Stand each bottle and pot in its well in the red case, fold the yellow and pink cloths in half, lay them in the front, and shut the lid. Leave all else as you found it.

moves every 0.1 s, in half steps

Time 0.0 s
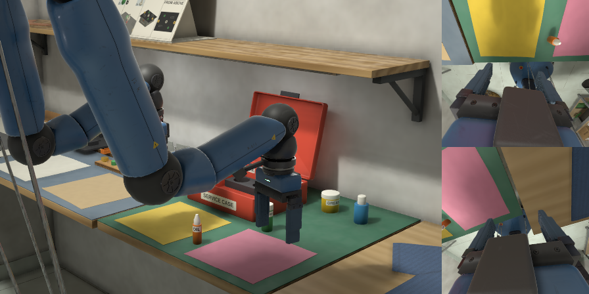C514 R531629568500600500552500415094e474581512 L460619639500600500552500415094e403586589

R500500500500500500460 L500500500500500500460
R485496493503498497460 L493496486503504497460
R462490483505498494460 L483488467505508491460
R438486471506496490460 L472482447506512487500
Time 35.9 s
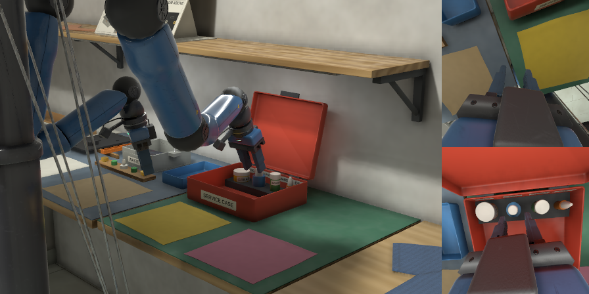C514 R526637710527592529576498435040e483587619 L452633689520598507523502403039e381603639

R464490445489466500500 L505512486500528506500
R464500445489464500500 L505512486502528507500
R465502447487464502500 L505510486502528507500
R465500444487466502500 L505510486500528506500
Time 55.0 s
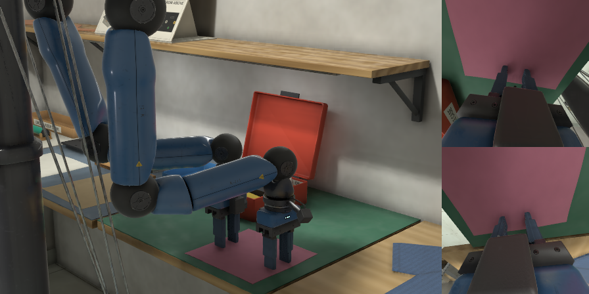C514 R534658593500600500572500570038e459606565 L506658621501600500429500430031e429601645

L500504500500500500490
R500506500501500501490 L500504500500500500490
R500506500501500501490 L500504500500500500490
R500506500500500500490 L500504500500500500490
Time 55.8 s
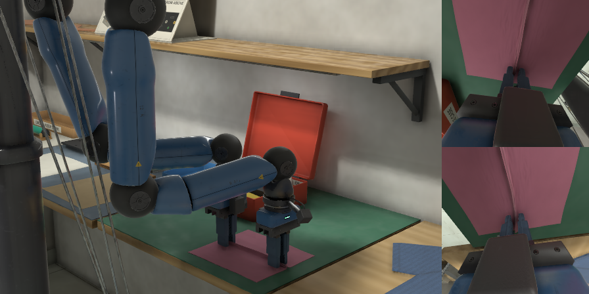C514 R534658592500600500572500569015e459606565 L506658621501600500429500430013e429601645

R501506501499500501493 L501504501500500500494
R500506500499500501495 L500504500500500503495
hold
L500504500500500500500
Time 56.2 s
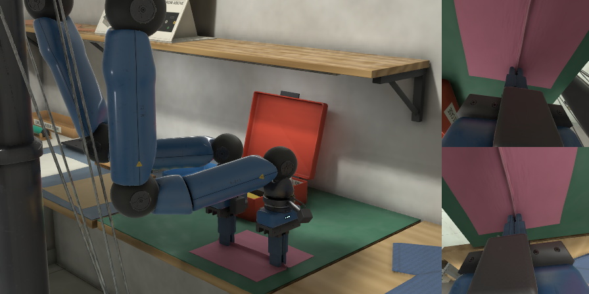C514 R534658593500600500572500569005e459606565 L506658621500600500429500430004e430601645

hold
hold
hold
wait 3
R495480511 L493478510
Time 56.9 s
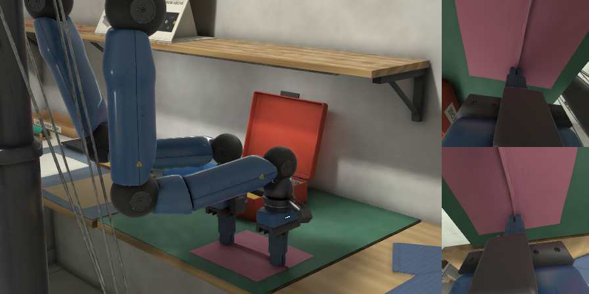C514 R534658593500600500572500569002e459606565 L505657622500600500429500430002e429601645

R489452523 L486450523
R485434536501498499500 L482432536
R477428547 L477430547501500499500
R470432560503500497500 L470434563504500496500
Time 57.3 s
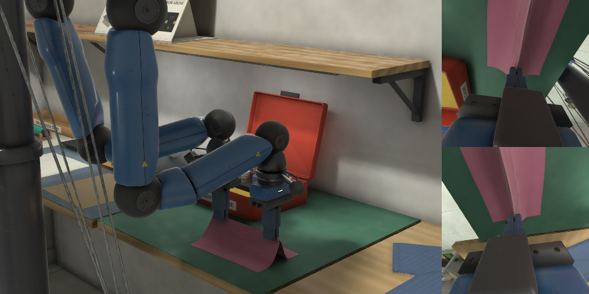C514 R530643602501600501571499570002e461606565 L501643630502600500429501430002e426603648

R464444574507502496500 L463446575507500496500
R459460585508502494500 L459460585508502494500
R455470593507500493500 L455472593510502493500
R453476597508500491500 L452476598510500493500
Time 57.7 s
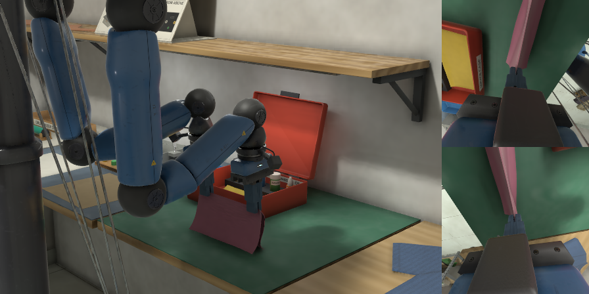C514 R520635620507600505572492569002e463607566 L492635650507600505428509431002e415605652

R452476598511502491500 L452478598510500493500
R452478598511502491500 L452480598510500493500
R453478597510500493500 L453480597511500491500
R456478594510500493500 L455480593511500491500
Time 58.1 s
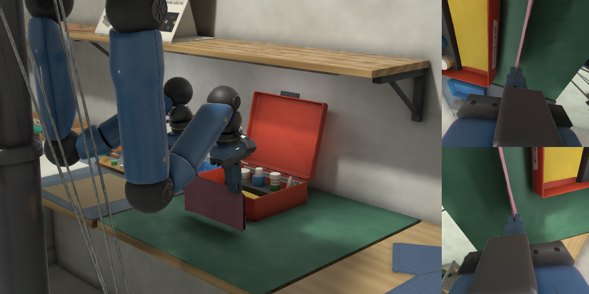C514 R511631639512599512571483568002e466606571 L483630668513599511429517432002e403606654

R460480587508502491500 L459480585510500493500
R468486567507502493500 L467484566507500496500
R478490546504500496500 L478490546506500497500
R489494523 L489496523
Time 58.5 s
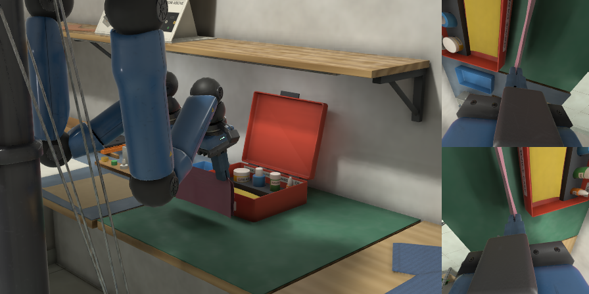C514 R503627655517597516571476567002e468606578 L475627684517597516430524433002e398606653

hold
hold
hold
R500500500
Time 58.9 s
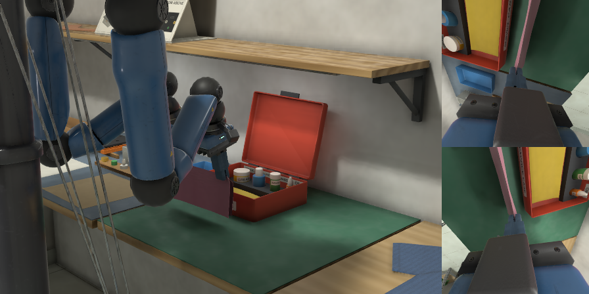C514 R503627655517597516571476567002e468606579 L475627684517597516430524433002e397606653

hold
hold
hold
hold
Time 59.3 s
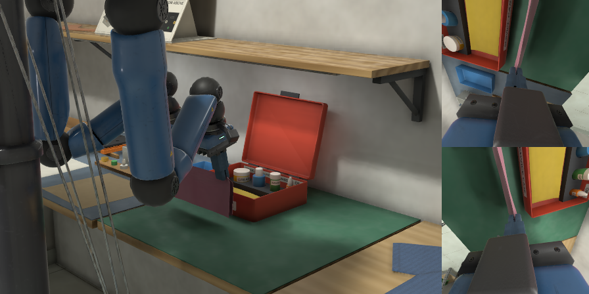C514 R503627655517597516571476567002e468606579 L475627684517597516430524433002e397606653

hold
hold
hold
hold
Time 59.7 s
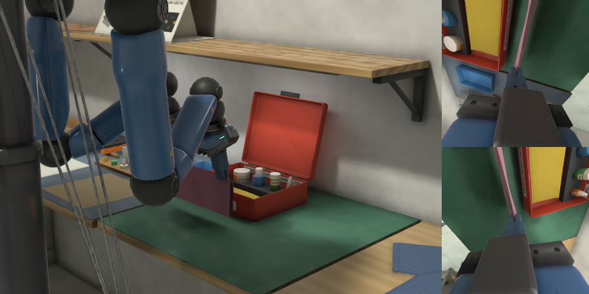C514 R503627655517597516571476567002e468606579 L475627684517597516430524433002e397606653

hold
hold
hold
hold
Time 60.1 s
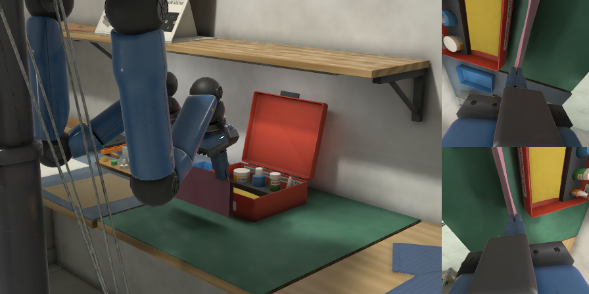C514 R503627655517597516571476567002e468606579 L475627684517597516430524433002e397606653

hold
hold
R520500520 L519500521
R540504539 L540504539
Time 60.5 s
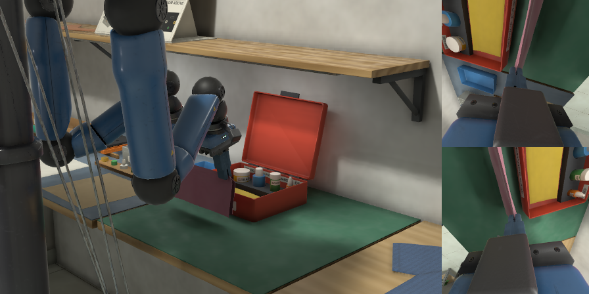C514 R506627658517597516571476567002e469605580 L478627687517597516430524433002e399606654

R553514549499500501500 L552514550499500501500
R557524553 L554524553
R553532549497500503500 L552532550497500503500
R546538542496500504500 L544538543496500504500
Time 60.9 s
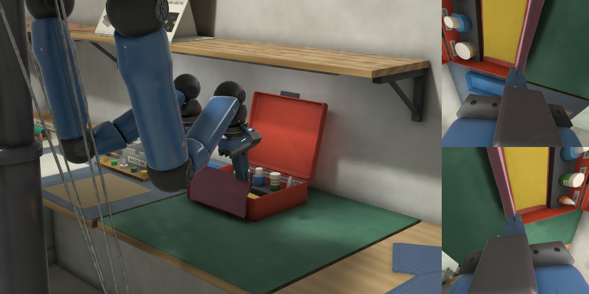C514 R518633669515598514571480567002e475602591 L490633698515598514429521432002e412606659

R543542539496500504500 L542542540496500504500
R540544539496500504500 L540544539496500504500
R539544538497500503500 L539542538497500503500
R537540533497500503500 L536540535497500503500
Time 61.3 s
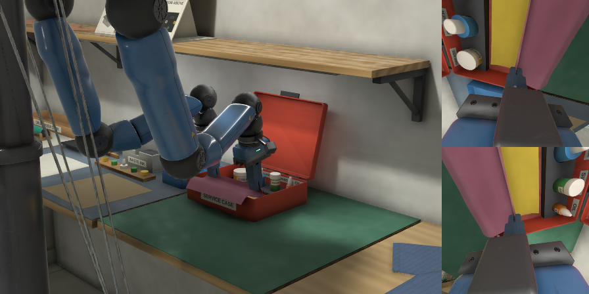C514 R527643677511599511572484568002e481598600 L499642706512599511429516432002e421604664

R533534529 L532534531497500503500
R530530526499500501500 L529530528
R527528526499500501500 L527528526500500503500
R527528526499500501500 L527528526
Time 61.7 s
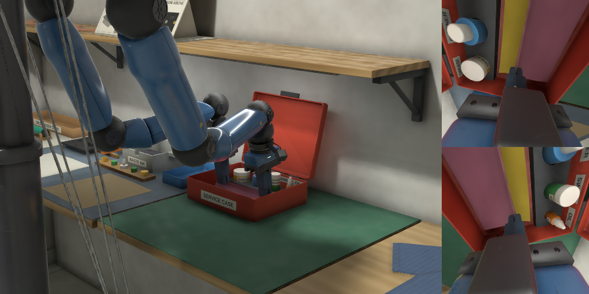C514 R533649683510599509572487568002e487593608 L505649713510599509428513432002e429601669

R526526525499500501500 L526524525499500501500
R523522519499500501500 L522520521
R513512510 L513512513
R503502503
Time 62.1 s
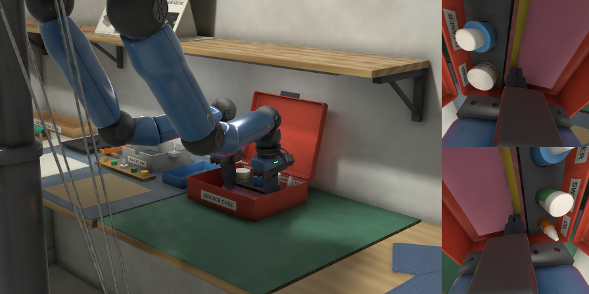C514 R537653687508599508572488568002e491588613 L509653716509599508428512432002e434598673

hold
hold
hold
hold
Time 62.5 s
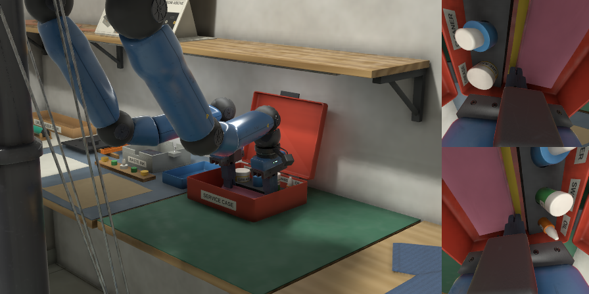C514 R537653687509599509572488568002e491588613 L509653716509599509428513432002e434598672

R500500500500500500514 L500500500499500501514
hold
hold
hold
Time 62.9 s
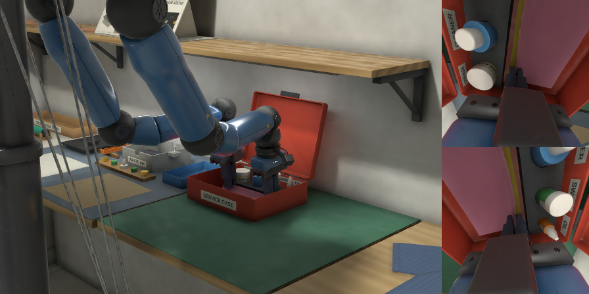C514 R537653687509599509572488568009e491588613 L509653716509599508428512432004e434598673

hold
R500500500
R497486497 L497486497501500499500
R493460493 L493462493
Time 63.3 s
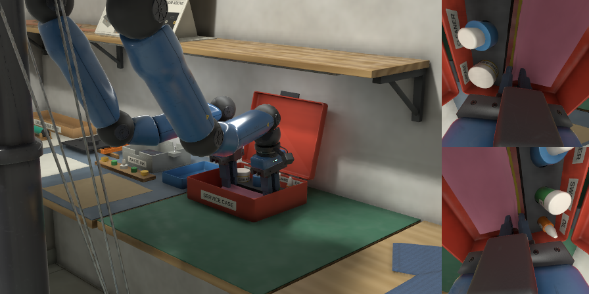C514 R537651687509599509572488568016e491588613 L509651716509599508428512432016e434598672

R481438482503500497500 L483440483503500497500
R468426469507500493500 L470428471506500494500
R468426464513502496540 L461430460506494491484
R481438462520506505540 L460440450504484490500
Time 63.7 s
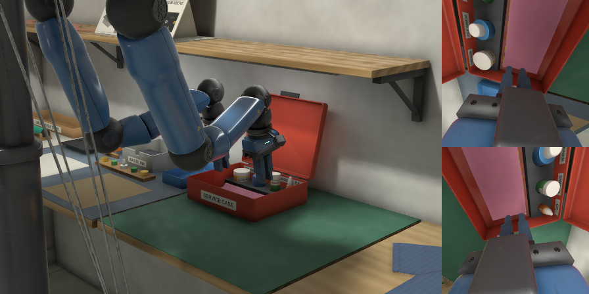C514 R531635680512598516573480566016e485595605 L502636709514598512431519430016e427602668

R498458467524508515540 L467458448500476492500
R512478476526510522540 L480478452494470492500
R521488484526510525539 L487490456491466492500
R522488486526510525500 L485494458491466492500
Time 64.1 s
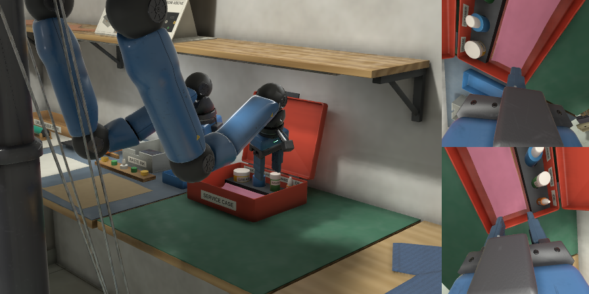C514 R533631676500595533579480558050e486598596 L498631700518598513448520417000e419604662

R522484488527510524500 L482494458491466492500
R525480491527508524500 L484492456490468493500
R533474498527508524500 L485492458490468493500
R543468508527510524500 L487494459493466493500
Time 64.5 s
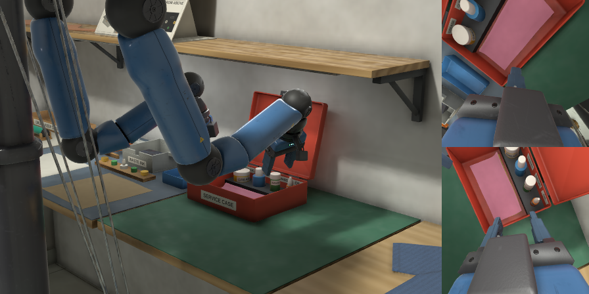C514 R541626674485583554587485547060e491598592 L494630689521597511475516405000e414605659

R551460519526510525500 L485494461493466493500
R557452527526510525500 L485492461491466492500
R563446536527510524500 L485492461491466492500
R566442542526510522500 L484494459491466492500
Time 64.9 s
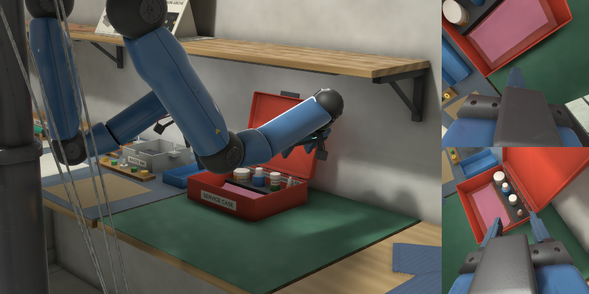C514 R554615681475566571592494538060e502593594 L491628681524596512502511401000e408606656

R570438546526510522500 L485492458491466492500
R573436546527510524500 L485492458490468493500
R571438544527510524500 L485492458490468493500
R568440541526510522500 L485492461491468492500
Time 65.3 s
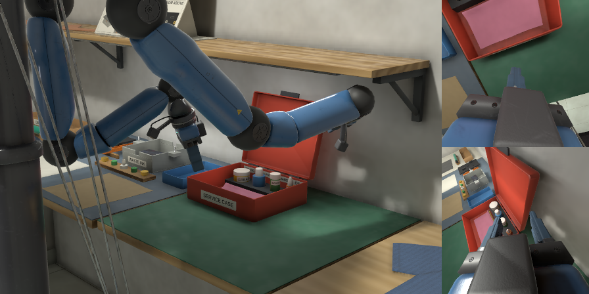C514 R567603690471548582595503532060e517581599 L488627672526596511524505403000e402606654

R558448535521508518500 L487494465493472493500
R543462528516506513500 L490496473496478496500
R526478517509504508500 L493496485497488497500
R511490505 L496498493
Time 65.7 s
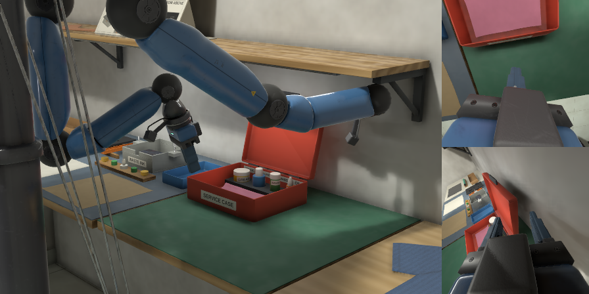C514 R578594696470534589595510529060e526570603 L485626666528595512540500408000e398606654

hold
L500500500500500500500
hold
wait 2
R497500500
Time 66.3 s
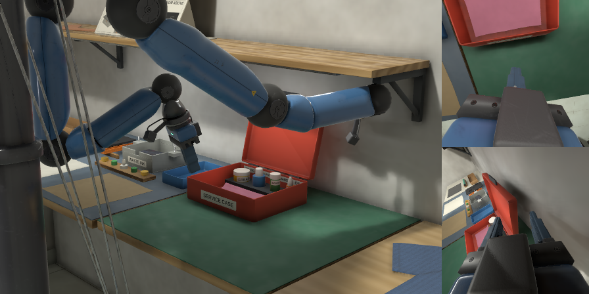C514 R578594696470534589595510528060e526569603 L485626666528595512540500408000e398606654

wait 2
R500498500
hold
R497500503
R488506521
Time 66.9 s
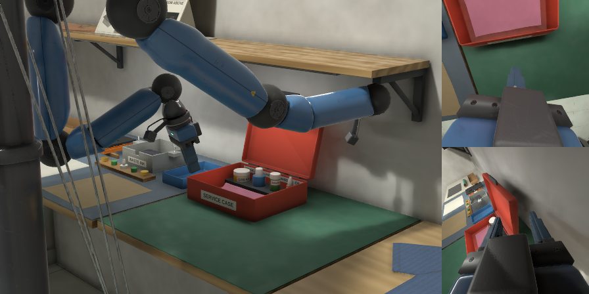C514 R577594696470534589595510529060e526570603 L485626666528595512540500408000e398606654

R479510541500502500500
R474512550
R474512547501500499490
R472508537503498494500
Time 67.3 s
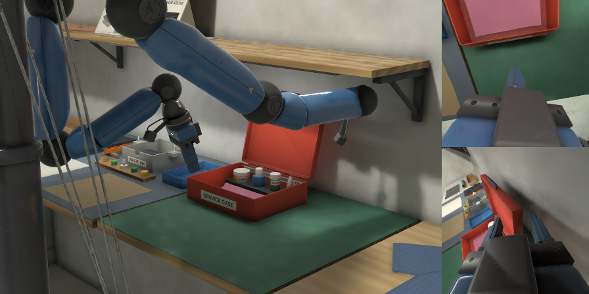C514 R571597707470534589596509528060e524568608 L485626666528595512540500408000e398606654

R472506523504496490500
R466500498507494482500
R463492472510490473500
R451494461509486467500
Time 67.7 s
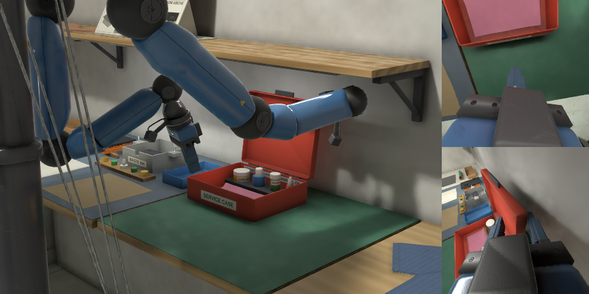C514 R566597705471534590595495532051e518576606 L486626666528595512540500408000e398606654

R448496461509486467500
R450500463509486467500
R449506464509486467500
R447512463511484469500
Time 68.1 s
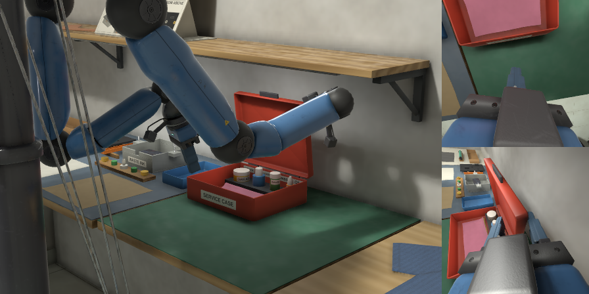C514 R556596696472534590587469538051e508588598 L485626666528595512540500408000e398606654

R446518461509484467500
R446524464509484467500
R444530465508484469493
R446536467507484467500
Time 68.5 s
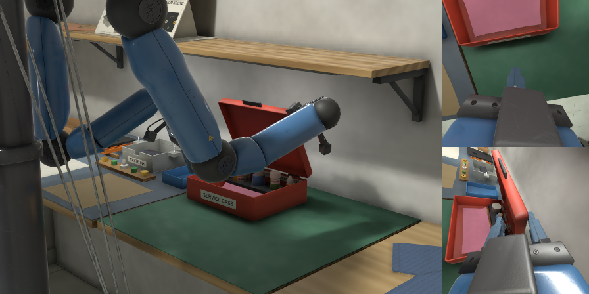C514 R547599686472533590572445542051e498596590 L485626666528595512540500408000e398606654

R446542470507486467500
R449548472508486469500
R453554474508484469500
R460550472508486466500
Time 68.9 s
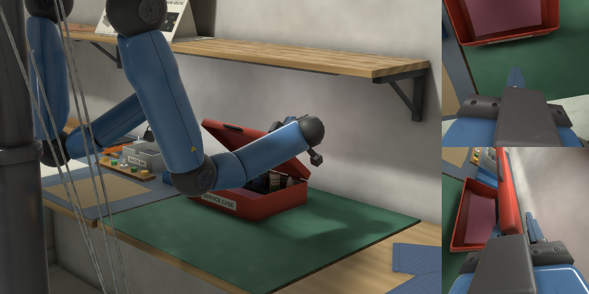C514 R536609679471533590552427544044e488602583 L485626666528595512540500408000e398606654

R464550468509488467500
R470554468511488469500
R474556472511488469500
R477558478509488467500
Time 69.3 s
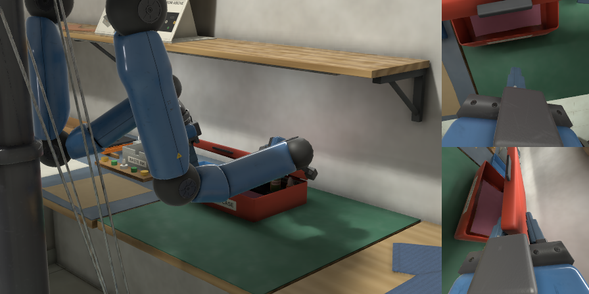C514 R529622672471534590525412541044e479604577 L485626666528595512540500408000e398606654

R481558482508488469500
R493546482507490476500
R503532480505492483500
R514516474504496490500
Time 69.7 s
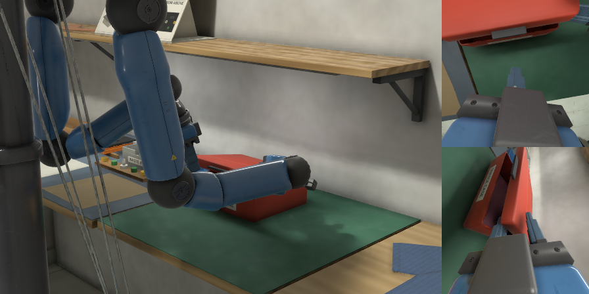C514 R528631668471534589507408537044e476605574 L485626666528595512540500408000e398606654

R522506471
R526500473
R522498477
R514498486
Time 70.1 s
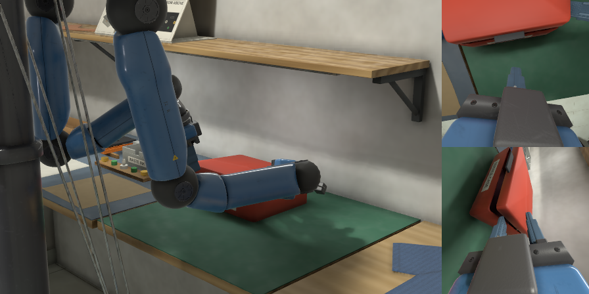C514 R532632663471534590507407537044e478605574 L485626666528595512540500408000e398606654

hold
hold
hold
R517496480 L521502518
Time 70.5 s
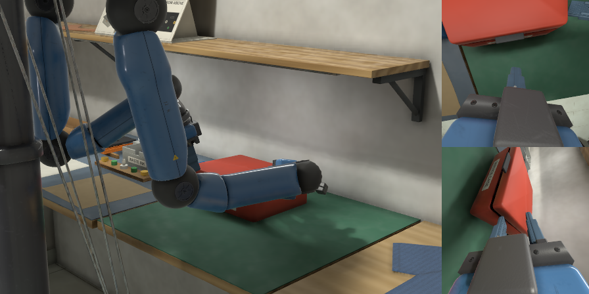C514 R533632662471534589507407537044e479605574 L486626667528595512540500408000e398606654

R538490458 L543506539
R553488446 L556510552500498500500
R557488444 L560512556
R547488451 L557516553
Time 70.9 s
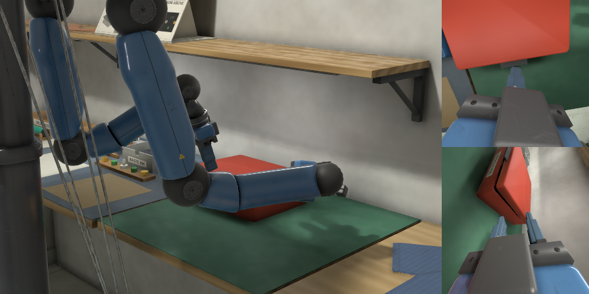C514 R544629650471534590507407537044e484604573 L498628678528595512541500409000e409606656

R533490466497498500500 L546522545
R515494481 L526524525
R503496494500500500500 L510524510500500500500
L501522501
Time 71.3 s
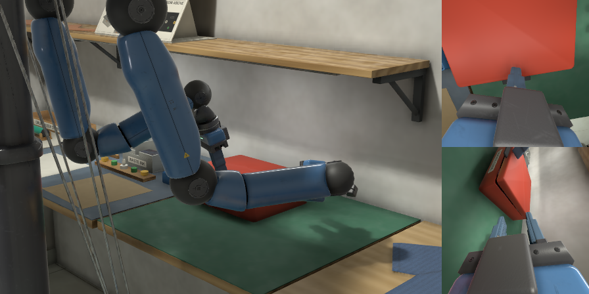C514 R548628647470534589507408538044e488603573 L503633683528595512541500409000e414605658

R499500501 L499522501
L499520501
hold
hold
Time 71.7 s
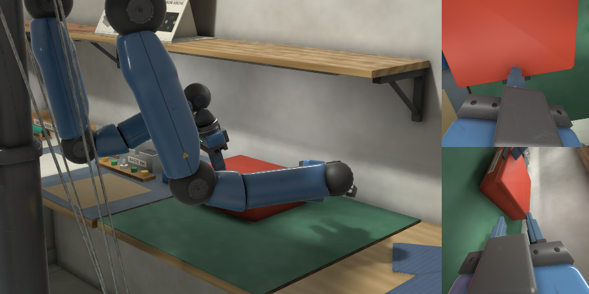C514 R547628646470534589507408538044e488603573 L503634683528595512541500409000e414605657

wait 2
R503500503
hold
R503502503
hold
